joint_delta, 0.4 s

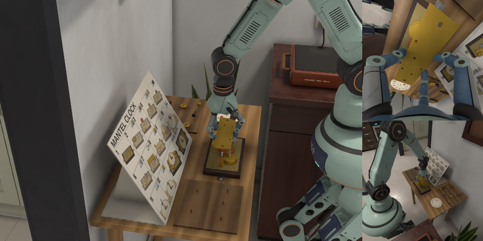R joints 0 19 121 0 33 13, 388 0 906, -1 0 -100, 97 -24 -2, 56, tips 0 -45 147, 25 20 145, -24 20 145. Torso joints 270. Base. Camera 597 1303 1816, -5 -83 -55, -100 6 0

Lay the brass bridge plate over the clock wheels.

R500512502501487499485t500515497i495490497m506491497
